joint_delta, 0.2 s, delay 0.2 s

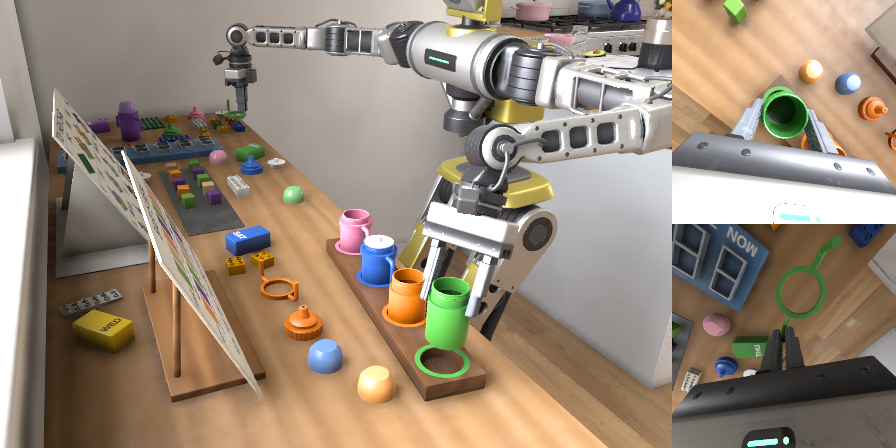R joints 62 80 -57 59 83 -92 19, 370 -644 122, 0 0 -100, -68 -74 0, 6. L joints 94 94 -99 107 71 -67 46, 405 515 122, 36 19 -91, 48 -88 1, 57. Torso joints 388. Base. Camera 821 1077 543, -37 -83 -42, -92 40 1

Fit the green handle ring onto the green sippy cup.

R500500500500500500500494 L460481471476477567520490
